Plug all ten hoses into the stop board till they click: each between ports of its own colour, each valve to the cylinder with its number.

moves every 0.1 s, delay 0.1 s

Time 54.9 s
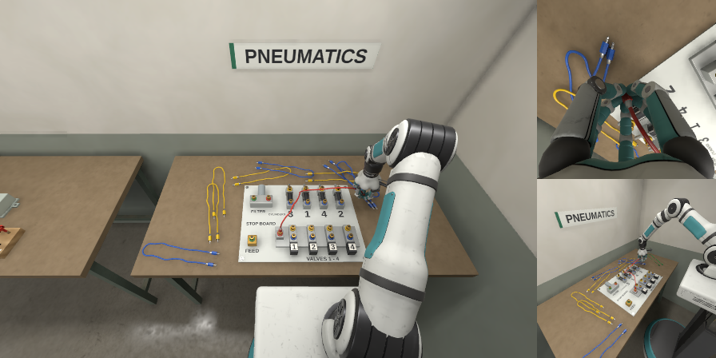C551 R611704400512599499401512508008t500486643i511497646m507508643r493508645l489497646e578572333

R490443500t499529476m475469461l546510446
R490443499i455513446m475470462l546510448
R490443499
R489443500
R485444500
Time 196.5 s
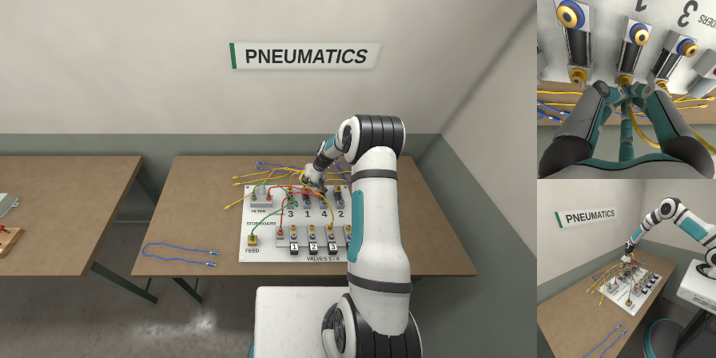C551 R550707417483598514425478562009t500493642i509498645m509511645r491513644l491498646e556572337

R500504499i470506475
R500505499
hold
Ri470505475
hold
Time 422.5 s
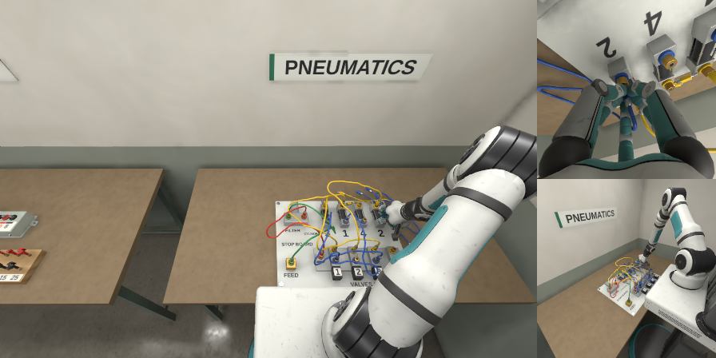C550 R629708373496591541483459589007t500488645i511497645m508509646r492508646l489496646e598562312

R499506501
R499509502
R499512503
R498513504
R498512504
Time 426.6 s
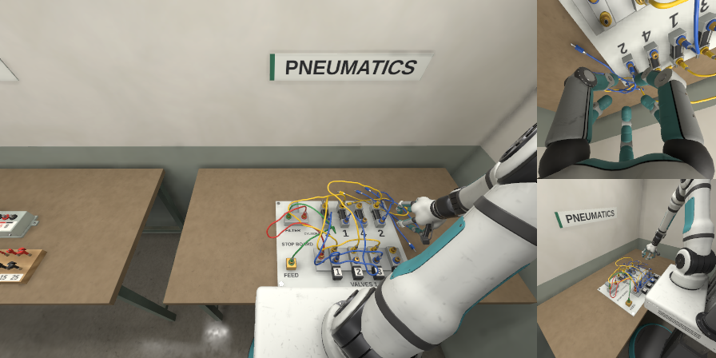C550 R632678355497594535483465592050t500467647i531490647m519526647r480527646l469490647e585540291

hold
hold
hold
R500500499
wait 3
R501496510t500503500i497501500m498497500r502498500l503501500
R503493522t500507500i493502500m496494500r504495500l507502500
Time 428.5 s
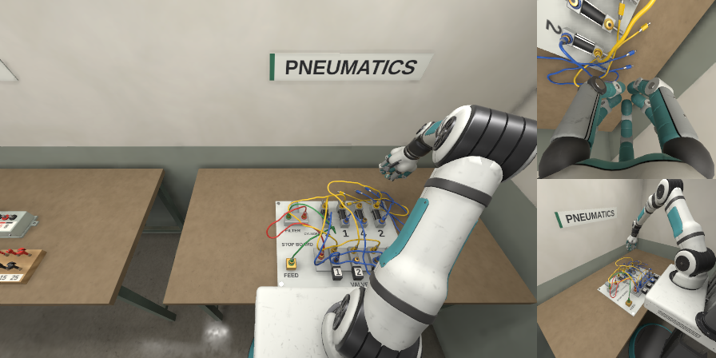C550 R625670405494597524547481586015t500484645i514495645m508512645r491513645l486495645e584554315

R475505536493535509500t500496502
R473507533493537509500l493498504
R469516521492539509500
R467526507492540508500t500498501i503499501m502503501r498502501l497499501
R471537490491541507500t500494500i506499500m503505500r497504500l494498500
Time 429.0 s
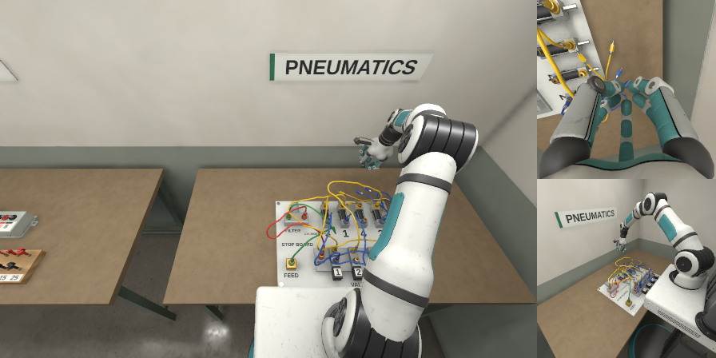C551 R610677421491599514593503536020t500482646i517494646m511514646r489515646l483495646e580567328

R478545478491540506500t500494500i506498500m503505500r496505500l494498500
R486550479492536505500r497504500
R491550486493529504500m502502500
R495539492495520502500
R497524495497511501500
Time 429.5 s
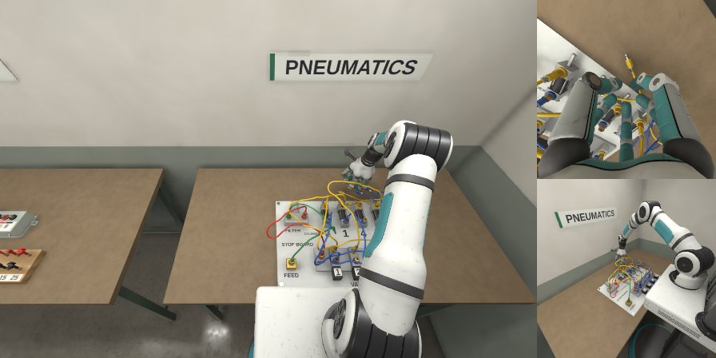C550 R601702413488599505595513470032t500476646i523492646m514519646r486519646l477493647e579576334

R498510497499505500500
R500502498
hold
hold
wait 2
R498505503500501500500
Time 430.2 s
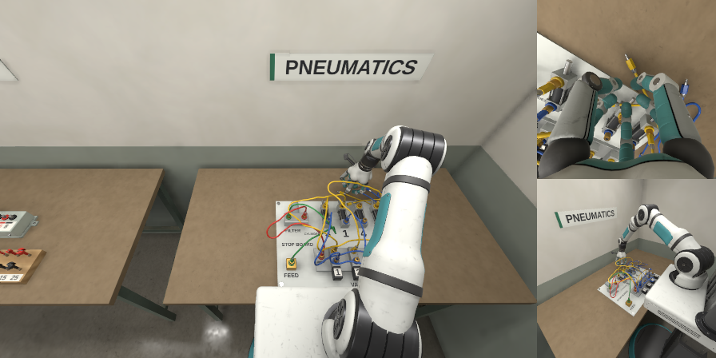C550 R600707412489599504592512463033t500476646i523492646m514520646r486520646l477493647e579580336

R496513507500503500500
R495520510501506500500
R495524512501508500500
R495526510500506500500
R495525507501503500500
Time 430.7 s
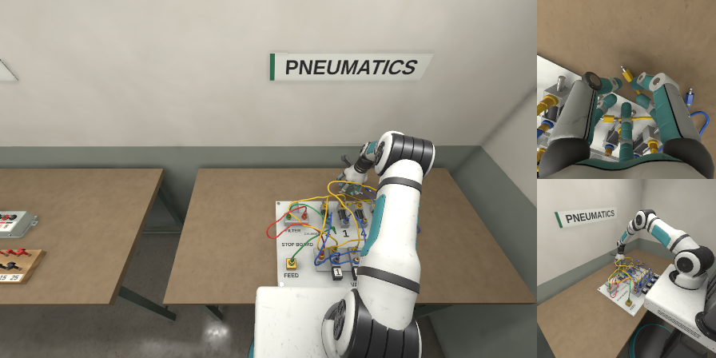C550 R598715417489599505589512456033t500476646i523492646m515520646r486520646l477493647e579588340

R497519503501502500500
R500513500
R501508499
R500506499
R500503499
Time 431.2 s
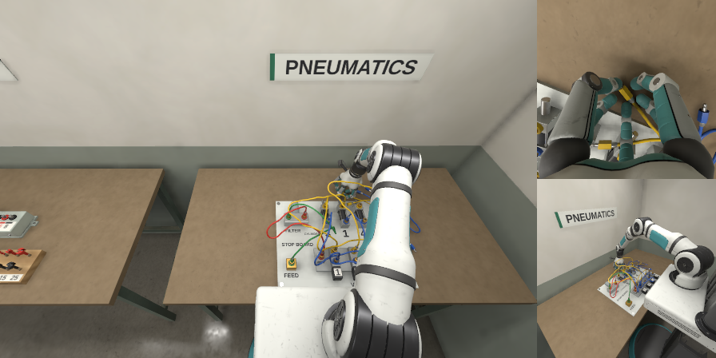C551 R597725419489599506587512453033t500476646i523492646m515520646r486520646l477493647e578597342

R500502498
Rt500502500i499501500m499499500r501500500l502500500
R499502499t500505500i496502500m498497501r502497501l505501500
hold
Rt500505500i495501500m498497501r502497501l505502500
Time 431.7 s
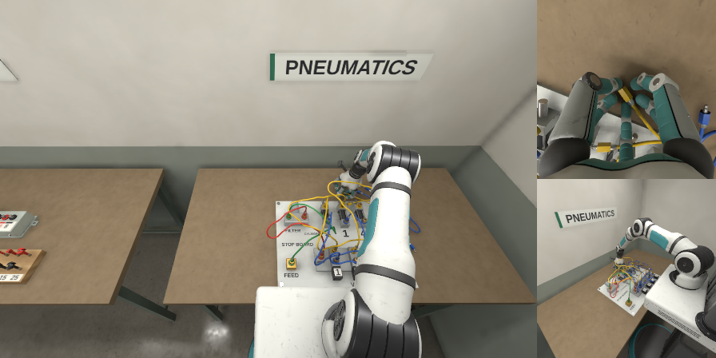C550 R597726420489599506587512453030t500477647i522493646m513518646r486518646l478493647e579597343

Rt500506500i495501500m497496500r503497500l505502500
Ri495501500m497496500r500501500l505502500
Rt500507499i495502500m497496500l505502500
Rt500502499i495502500m500500499l506502500
Rt500502498i495502500l501500499
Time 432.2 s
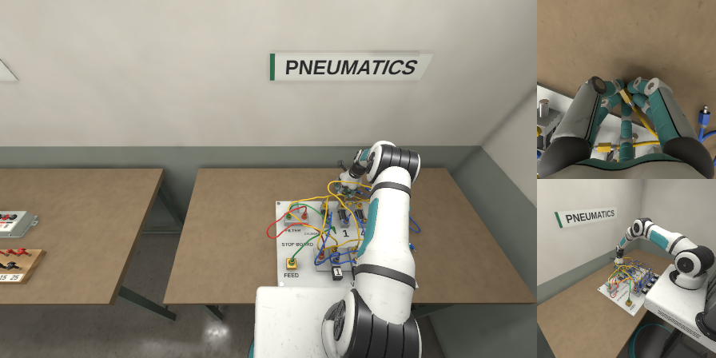C550 R597726420489599506587512453023t500480648i515495647m510514647r488517647l485495647e579597343

Ri495502500
Rt500503499i498501499m499499500r500499500l504501498
Rt500507498i494502496m496495498r503496498l509502497
Rt500510496i490503493m493491495r506492496l513504494
Rt500511494i488504492m492490493r508490494l515504492
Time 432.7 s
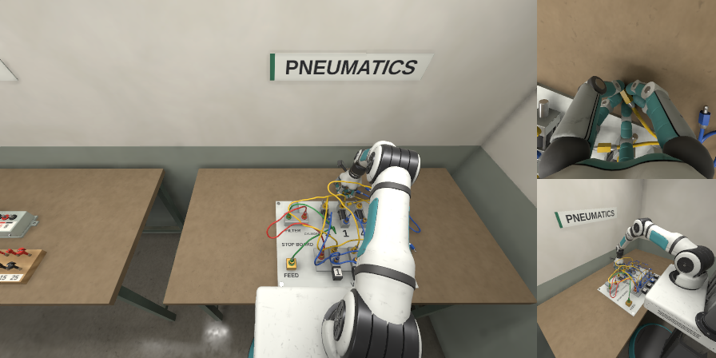C550 R597726420489599506587513453023t500481648i512496647m511514647r487517646l486496647e579597343

Rt500511494
R501499497i489503494m493492495r507490494l515503492
R501496498i490502494m493493495
R501494498
R500491499
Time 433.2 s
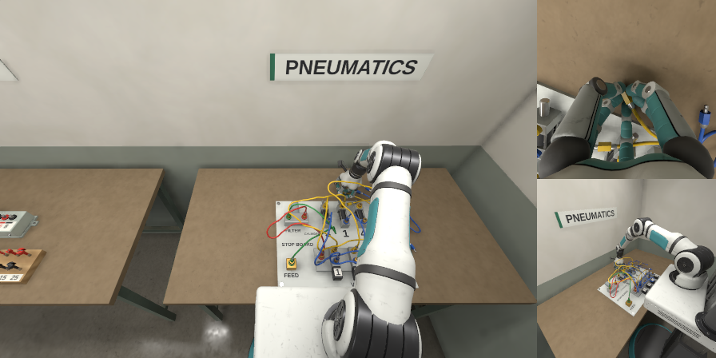C550 R597726419489599506587513453019t500484646i511497646m510512646r488517646l487497647e579597342

R500490498
R499492498
R500495499t500508496m492493495r507489494l515503491
R500497500
hold
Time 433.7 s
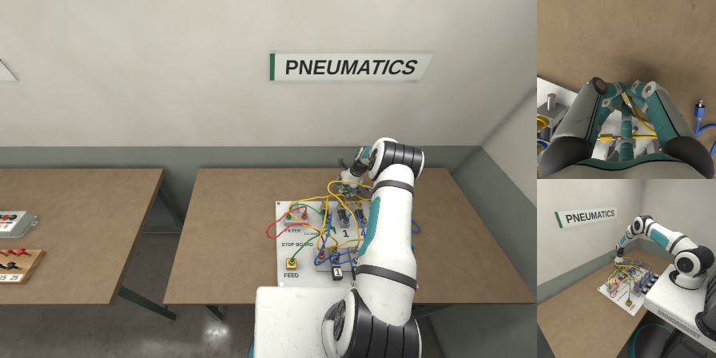C550 R597722419489599506587513453019t500484646i511497646m510512646r488517646l487497647e578594342

R500499499
hold
Rt500514492i482505489m487487489r512483488l524505484
R500497499t500523485i471508477m480478478r519474477l534508472
R500495499t500526482i467510472m477474473r522471472l538510466
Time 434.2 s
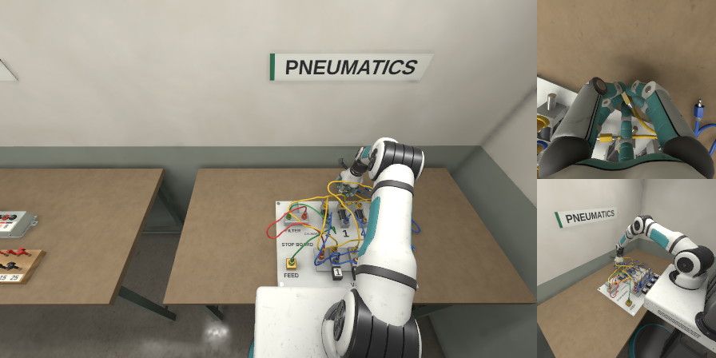C551 R597722419489599506587513453018t500484646i511497646m510512646r488516646l487497647e578594341

R500494499l538510466
R500493499t500517488m476475472r522477476l537509466
R500491499t500512492i474506480m479479478r520482481l531507474
R500487499t500508495i478505485m481483483r518486486l527506479
R500484499i477505484m480483482r519486485l529507477
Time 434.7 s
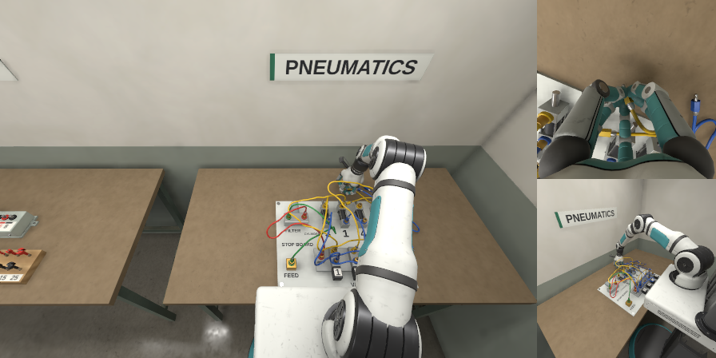C551 R597719419489599506587513453010t500491643i510498645m510510645r488511643l490497646e578591341

R499484499i476506482r519486485
R499486499t500512492i472507478m478480478r521483481l532508473
R500490499t500514490i469508474m476478474r523481478l534509469
R500494499t500516489i467509471m475475471r525479475l537510465
hold
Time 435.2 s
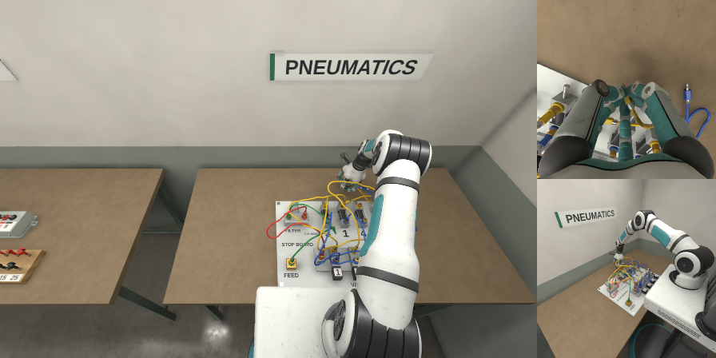C551 R597712419489599506587513453010t500491643i510498645m510510645r489511644l490497646e578586340

R500499499i469508474m474476471r526479475
Rt500515490l536509467
hold
Rt500514490r526480475l536509466
R500498499t500517487i463509465m472473464r528477469l540510458
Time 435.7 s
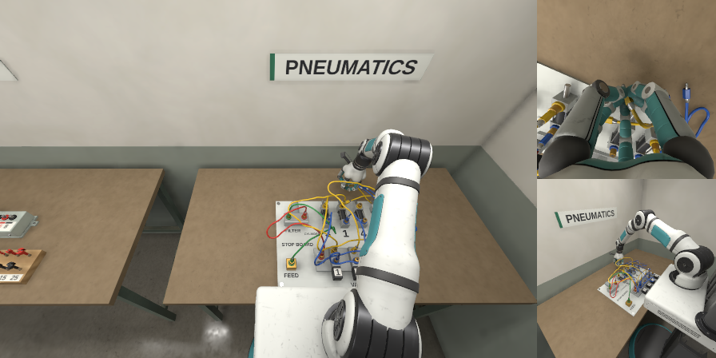C551 R597712419489599506587513453010t500491643i510498645m510510645r489511644l490498645e578586339

R501492498t500524480i457512452m469467451r531471457l545512445
R502485497499500499500t500525479i457512450m468467449r532470455l545512443
R504479493493503493500
R505475489486506486500t501523480i458511452m468467448
R506478485484508481500t501523481i458511453l545511444
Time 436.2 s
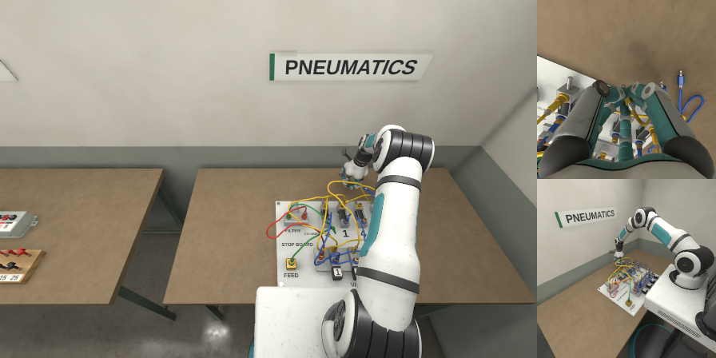C550 R599705417496600499586503450009t500493642i509498645m510510644r490511643l490498645e576583339

R506485482483509478500
R507490480483510477500
R508494478484509476500t501522482m467467447r533471455l545511443
R508497475485508477500
R508499472486507478500t500528474i457513449m472465452r526467457l544512448
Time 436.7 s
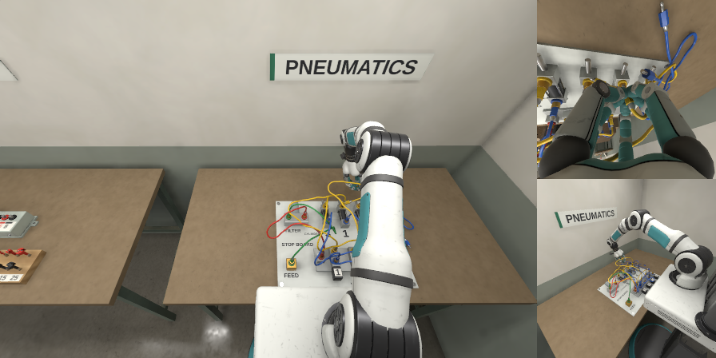C551 R605699404535587465566451443009t500492642i509498645m510510644r490511643l490498645e566587343

R508502474491505485500
R507506477
R505506483
R502506490
R501504495
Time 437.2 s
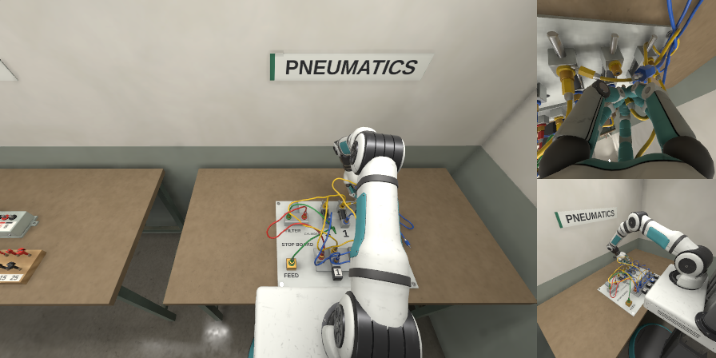C550 R608702394544579457556438445008t500493642i509498645m510509644r489510643l490498645e566588343

hold
R500500499
hold
hold
hold
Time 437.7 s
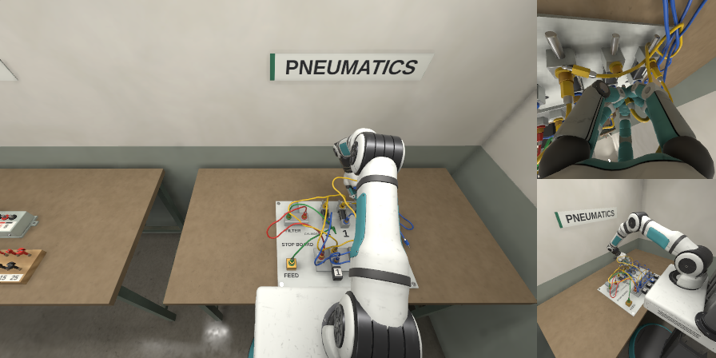C551 R608703394544579457556438445008t500493642i509498645m510509644r489510643l490498645e566588343

hold
hold
hold
R501498498
hold
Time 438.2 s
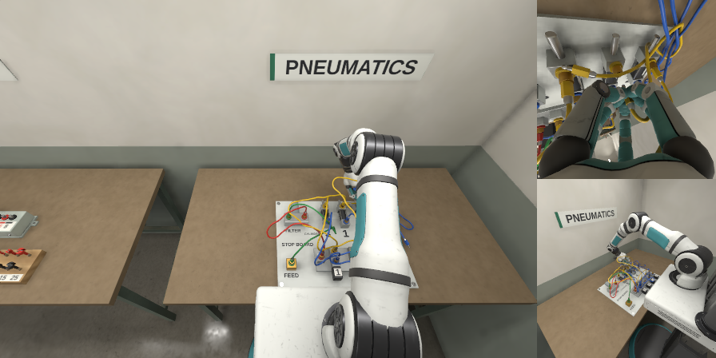C551 R608703394544579457556438445008t500493642i509498645m510509644r489510643l490498645e566588343

R501499499
hold
R500499499
R498500497
R495502495
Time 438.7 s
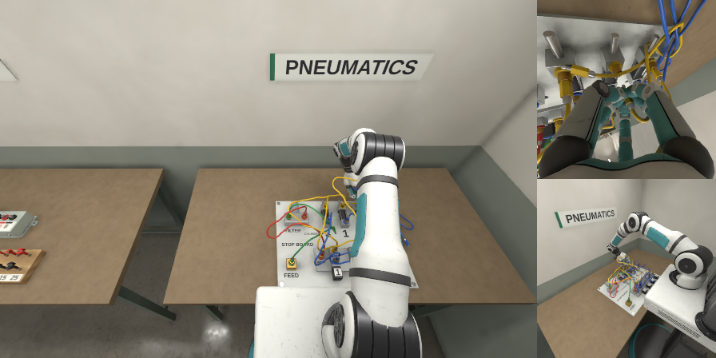C551 R608703394544579457556438445008t500493642i509498645m510509644r489510643l490498645e566588343

R493503494
R491505493
R493508494
R496510497
R499510500
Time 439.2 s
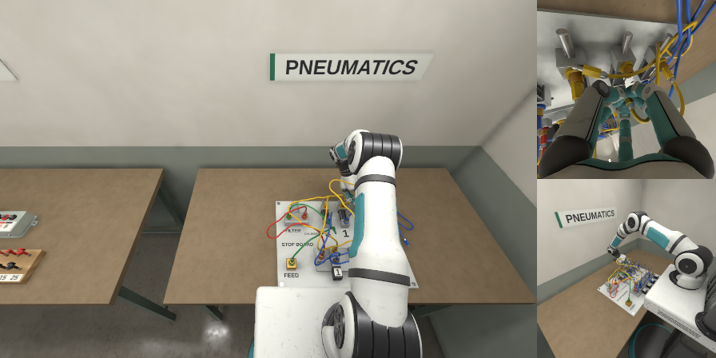C551 R605706391544579457556438445008t500493642i509498645m510509644r489510643l490498645e564588343

R500509503
R501506508
R501504510
R501500510
R502496510
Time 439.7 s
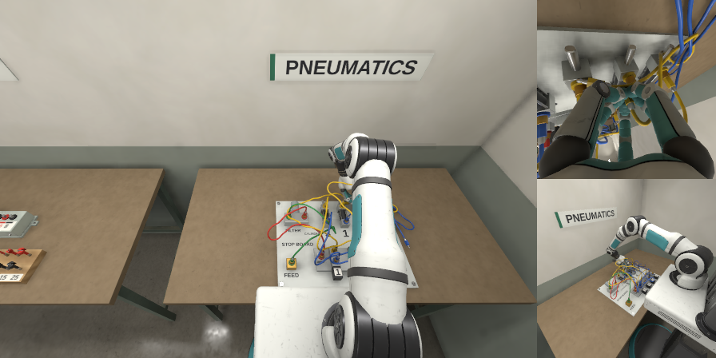C550 R604709395543579457557439445008t500493641i509498645m510509644r489510643l490499645e564593346

R502492507
R502489502
R504489495
R508491491
R509493493
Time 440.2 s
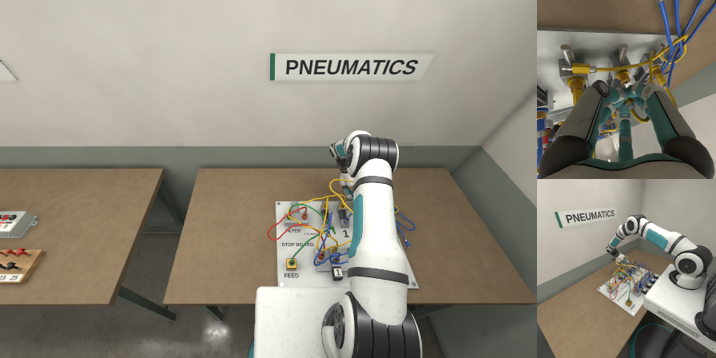C551 R606705395544579457556438445008t500493641i509498645m510509644r489510643l490498645e565591344

R507497495
R503498497
R501498498
hold
hold
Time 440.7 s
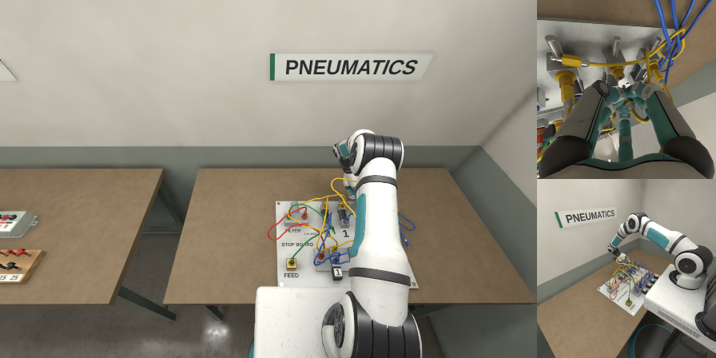C551 R608704394544579457556438445008t500493641i509498645m510509644r489510643l490498645e566589344

R500499499
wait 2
R500503499502500501500
R500507499503500502500
R500507499
R500506499
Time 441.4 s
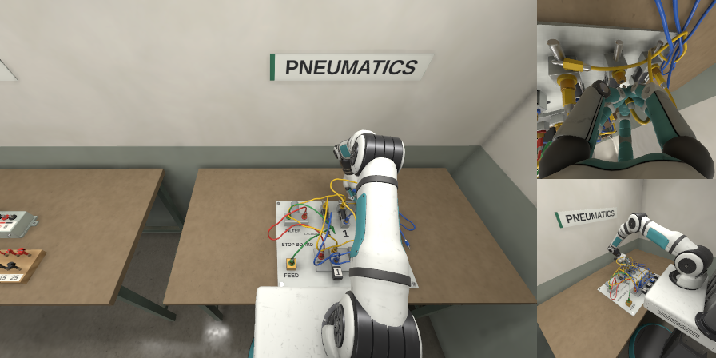C551 R608706394543580459557440443008t500493641i509498645m510509644r489510643l490498645e566589344

R500505499t500525477i459512453m472467456r526469461l543512452
R501504499t500521483i463511463m475471466r523473470l539511462
R501504499t500518486i466510468m477474471r521476475l536510467
R501503498
R501503498t500521482i462511462m475470465r523473469l539511461
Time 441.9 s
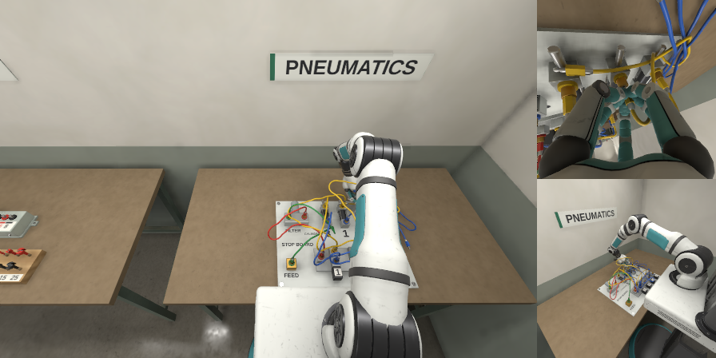C550 R608709394543580459557440443008t500493642i509498645m510510644r489510643l490498645e567591344

Rt500524479i459512456m473467459r525470464l542511455
Rt500527475i457513449m472465452r527468457l545512448
hold
Rm472466453r527468458
R501506498t500526476
R501510498
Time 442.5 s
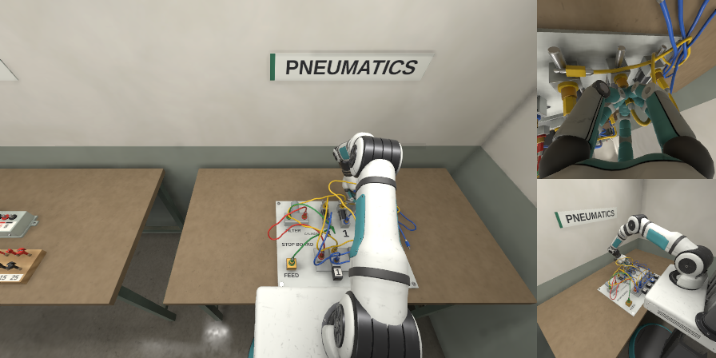C550 R608709394543580459557440443008t500494641i509499645m510509644r489510643l490499645e567592344

R502512497
R502512496
R503514496
R504516495
R504517495
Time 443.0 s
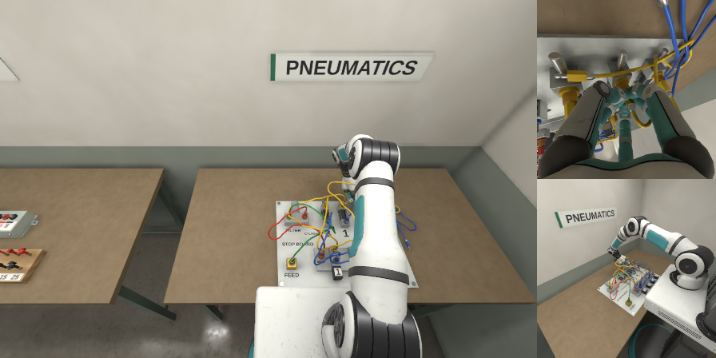C550 R609711395543580459557440443007t500495640i509500644m510510644r489510643l490500644e567594346

R504517494t500524478i458511451l544510450
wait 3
R503510496
R501504497
R501501498
R500500499
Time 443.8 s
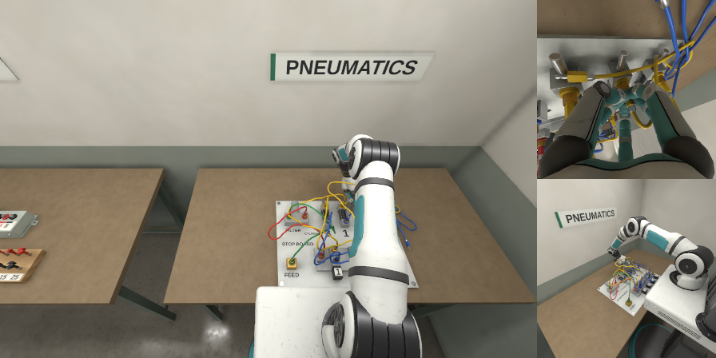C550 R608711395543580459557440443007t500496640i509500644m510510645r489510643l490500644e567594345

R500500499
hold
hold
R500499499
hold
hold
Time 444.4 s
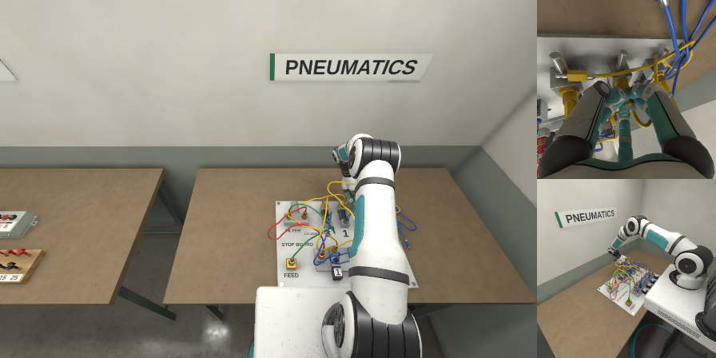C550 R608711395543580459557441443007t500495640i509500644m510510644r489510643l490499645e566593345

hold
R500499499
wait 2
Ri459511451m471465453r528468458l543511450
Rt500518484i468509468m475472470r523475473l534509467
Rt500505496i490503493m490490494r509491494l511503493
Rt500499499i503500500m497500500r502500500l498500500
Rt500499499i503500500l497500500
Rt500499499i503500500m497500499r502500499
Rt500499499i503500500l498500500
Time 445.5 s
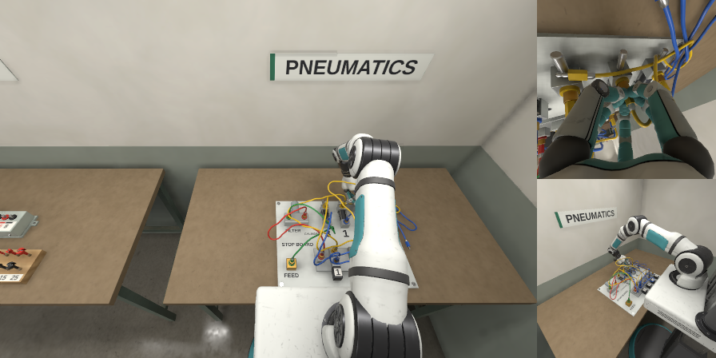C550 R608710395543580459557441443012t500492641i512499644m511512647r487512645l488498645e566593345

Rt500498500i503500500m498500498r501501499l497500500
Rt500499500m499500498r501501498l498500500
R501499498501500501500m499500498
R501498498505500505500m500500498r501500498
R502496498510500509500i499500500r500500499
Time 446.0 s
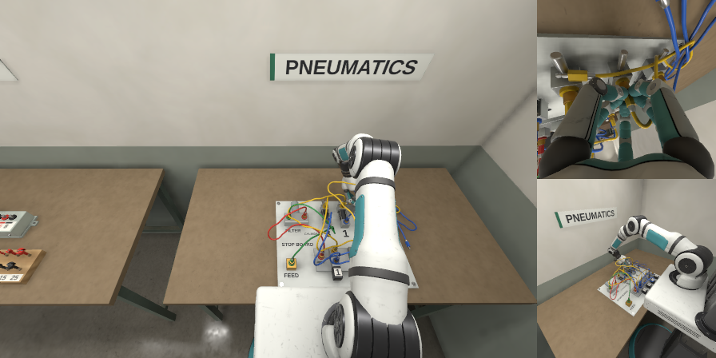C551 R608711394541582460558442443015t500491640i515499644m512513645r487513643l485498645e567590344

R503494497511500511500m501500498r500499499l501500500
R503494497510500511500
R502496498506500506500m501500499
R500498499502500502500i499500500r500499500
Rt500501500m501500501
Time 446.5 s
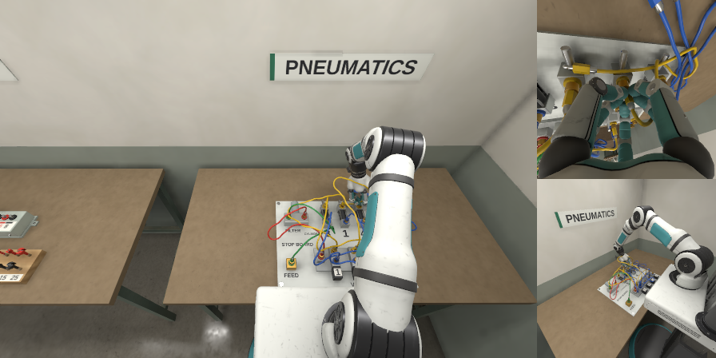C550 R608709394528592473566461435015t500491640i514498644m513513643r487513643l486498645e571581340

Rt500491506i501497502m502507503r499506503l500498501
Rt500494506i499498502r501504503l503498501
Rt500496505i498498502r502503503l503499501
Rt500502502i496500501r502499502l504500501
Rt500504500i495501500r502497500l504501500
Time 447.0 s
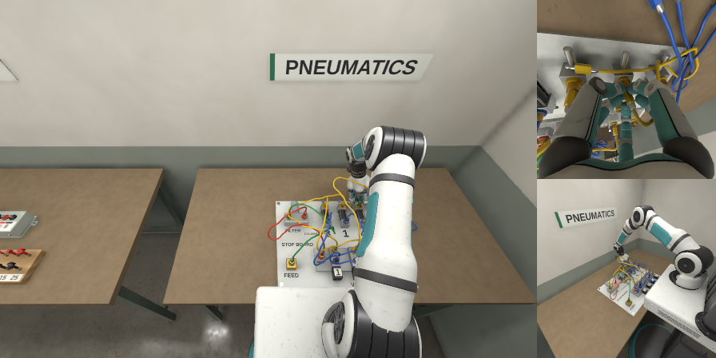C551 R608709394528592473566462435024t500485646i514496647m514518646r487518646l487496646e571581339

R501499499t500505500i495502500r503496500l505502500
Rt500505500i494502500r503496500l506502501
Rt500505500i493502501m500502501r501500500l501500499
Rt500506499i498500499r500500499
Rt500508499
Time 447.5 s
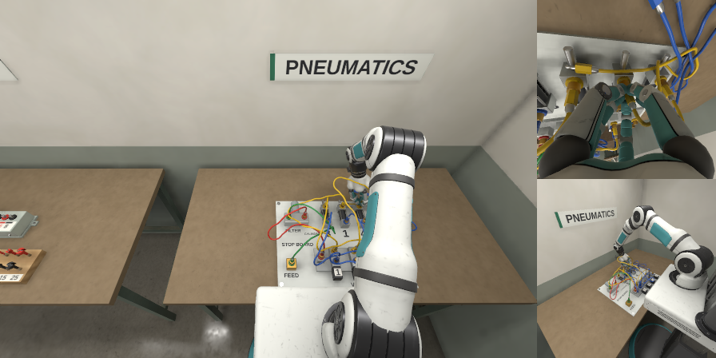C550 R608709394528592473566462435020t500489648i510498649m515519646r489515648l490498649e572581339

Rt500508498
Rt500509499
Rt500515494i484503491m493491495r508490494l514503492
Rt500528479i464510471m480473479r520473477l534509473
Rt500540462i449514448m472463460r528461456l546511450
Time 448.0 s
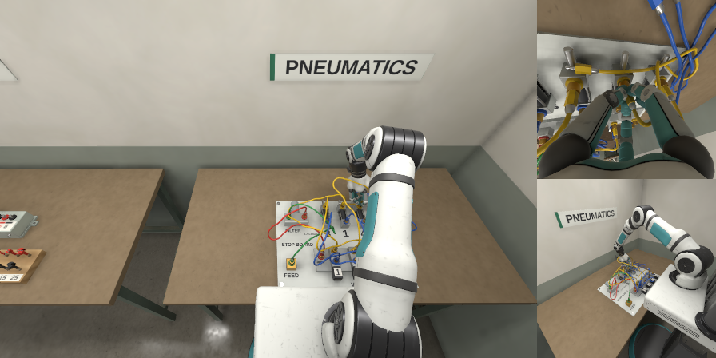C551 R608709394528592473566462435017t500493650i511499648m514518646r488516647l489499647e572581339

Rt500541458i447514441m473464456r530461449l547511444
Rt500540460m474465458r530462451
hold
Rt500539461i448512439
hold
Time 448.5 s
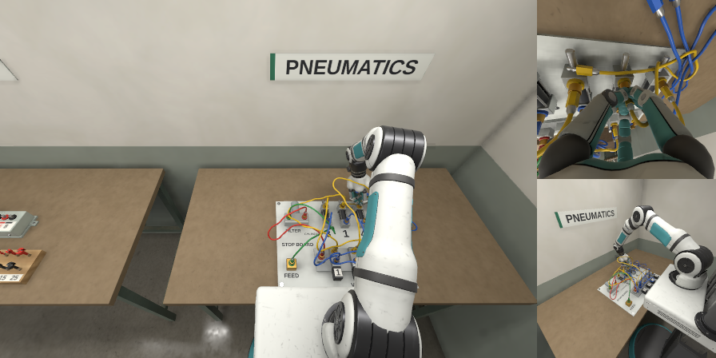C551 R608709394527593474566462435009t500496647i508502648m509513643r487510645l491499646e572581339

hold
R503504496499500501500
R503509496498500502500
R504513495
R504516494
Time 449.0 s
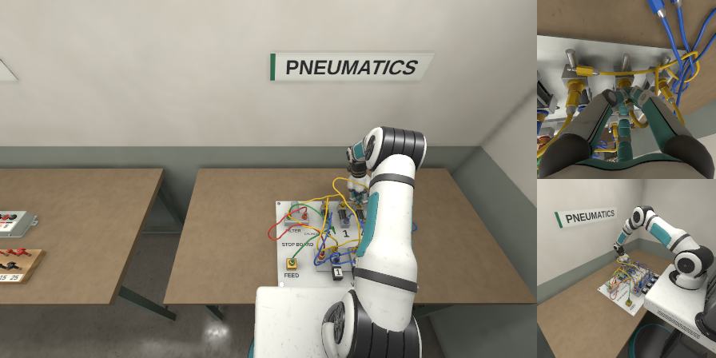C550 R608710395526593474567463435008t500496647i508503648m508514643r487510645l491499646e572582340

R505518493
R505520492t500538462i449511440
R505521491
R504521491r534469453l546513446
hold
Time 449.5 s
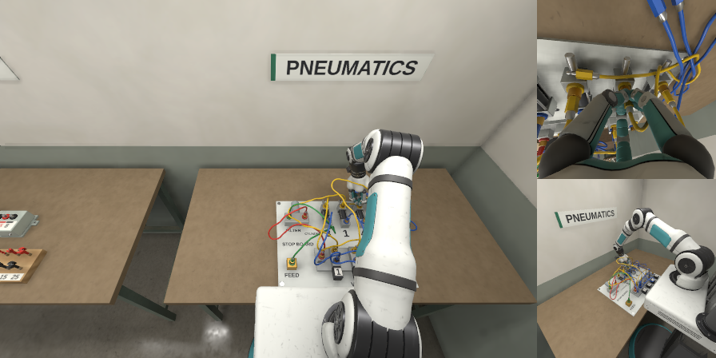C550 R609711397526593473567463435009t500498646i506506647m505517643r484506644l491498645e573584341

Rt500536464
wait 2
R504513493
R503506494
R502502495
R502500496
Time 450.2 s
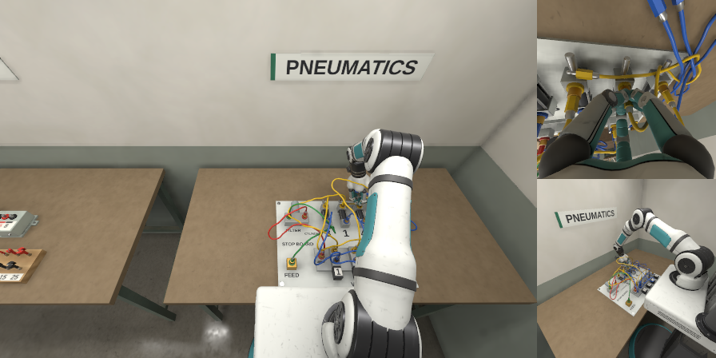C550 R609711396526593473567463436009t500498646i506506647m505517643r484506644l491498645e573584341

R502500496
hold
Ri450508441
Rl546514445
hold
hold
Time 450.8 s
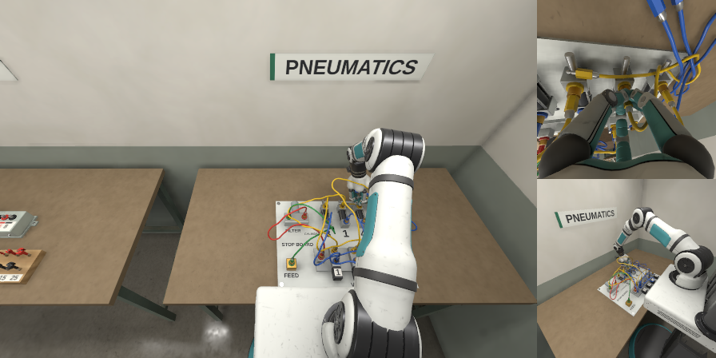C551 R608711395525593473567463435009t500498646i506506647m505517643r484505644l491498646e572583340

R501500495t500533469i454509449m480465464r531470458l543513452
R502500495t500514486i473503475m488477483r522481479l526508477
R502499494t500488500i503495495m500495499r507500497l499500496
R502499493t500479502i516491500m506503503r500509502l488496501
R502497493t500485501i517490500m508504504r500512503
R501495495i516490501m509504504r499512503
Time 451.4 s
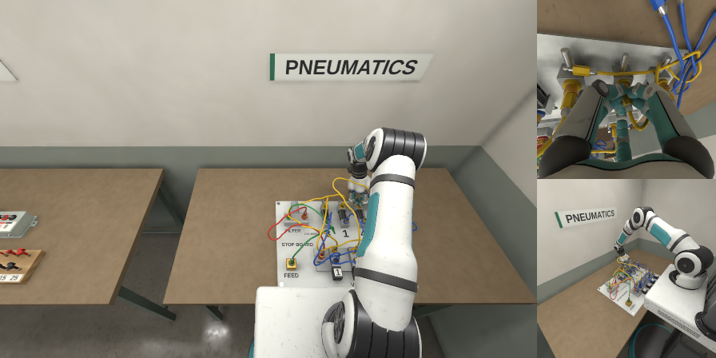C551 R609710394526593473567463436019t500483647i513500645m508516644r484509645l486494645e572582339

R501494497i506494501m508503503r503508502
R501494497i500498501r503503501
Rm503504502r503501500
hold
hold
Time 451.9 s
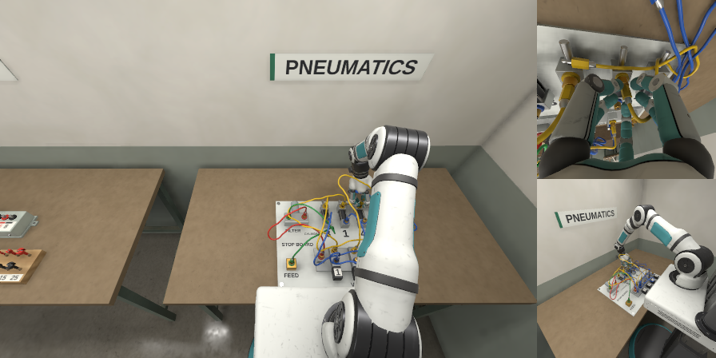C551 R609708393526593472567462436028t500479647i522493647m515516647r487518647l479493647e573580338

Rm500505501
hold
Rt500501500m498503500r500499500l501501500
Rt500504500i497501500m495497500r502496500l504502500
Rt500505500i495502500m495496500r503496500l505502500
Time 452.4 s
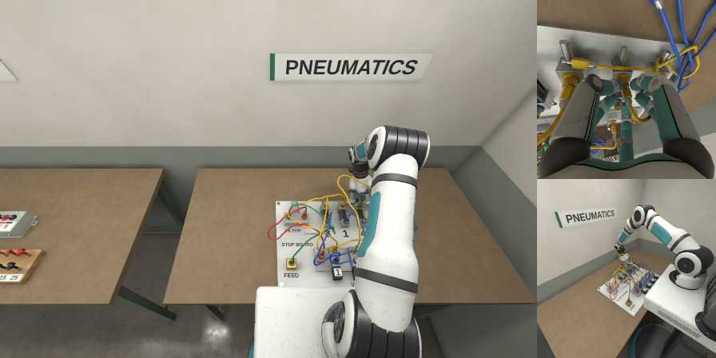C551 R609708393526593472567462436026t500480647i521493647m513516647r487517647l480493647e573580338

Rt500506500m496496500r503496500l505502500
Rt500506500i495502500m496495500r504495500l506502500
Rt500500499i495502500m496495500r503495500l506502500
R501499499t500500499i495502500m496495500r504495500l506502500
Ri495502500m498498499r504495499l506502499
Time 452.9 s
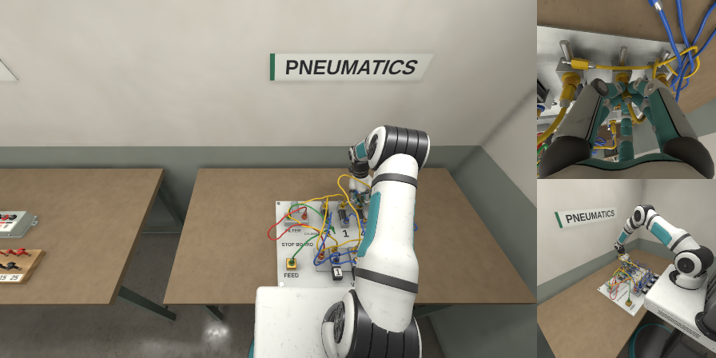C551 R609708393526593472567462436014t500483647i515495647m508511648r491511647l486496647e573580338

Ri494502500r504495500l501500499
Rt500511494i486505491m490487490r509488491l516505490
Rt500526483i467511471m478471471r520472471l535511470
Rt500534473i458514453m473463454r526464452l545514453
Rt500528479i464512465m477469465r522470464l539512463
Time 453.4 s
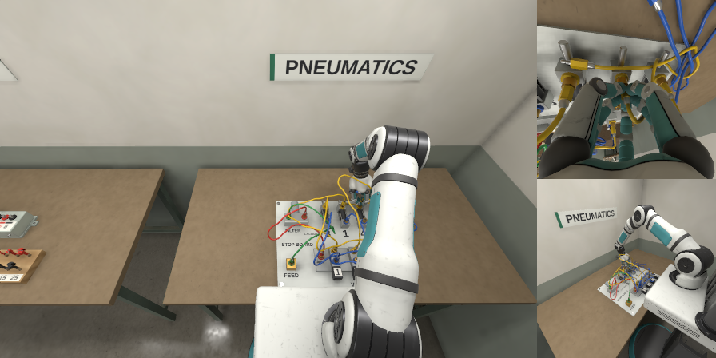C551 R609708393526593472567462436007t500485646i511496646m506507646r494508647l488497647e573580338

Rt500530477i462513461m476467461r524468460l542512458
R500498498t500528479i464512464m477468463r523469462l540512461
Rt500531475i461513458m475466456r525466456l543513455
Rt500534471i458514451m473463449r527464449l546513448
Rt500535469i457515448m472463446r527463446l547514445
